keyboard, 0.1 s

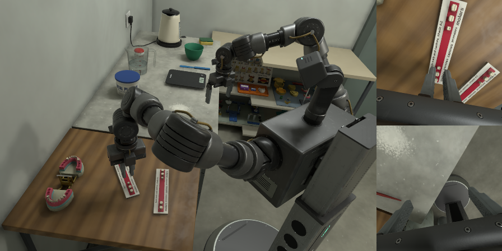R 201 653 1061, 0 100 0, 82 0 58, 110. L -131 711 632, 0 100 0, 90 0 43, 16. Base. Camera 774, 6 61 79, 99 -10 0

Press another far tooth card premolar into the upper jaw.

-
